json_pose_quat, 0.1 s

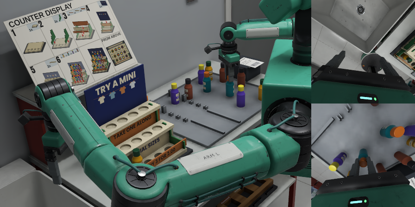R 372 -604 96, -1 0 -100, 60 -80 0, 23. L 617 342 259, 0 0 -100, 0 -100 0, 110. Base. Camera 35 1181 939, 32 -83 -46, -94 -32 -8
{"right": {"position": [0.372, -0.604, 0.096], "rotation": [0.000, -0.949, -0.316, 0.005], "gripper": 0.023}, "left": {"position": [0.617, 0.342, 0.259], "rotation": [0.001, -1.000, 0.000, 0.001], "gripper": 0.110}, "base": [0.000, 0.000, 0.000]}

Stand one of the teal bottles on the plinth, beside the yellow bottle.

{"right": {"position": [0.373, -0.599, 0.119], "rotation": [0.001, -0.950, -0.312, 0.005], "gripper": 0.000}, "left": {"position": [0.617, 0.343, 0.260]}}
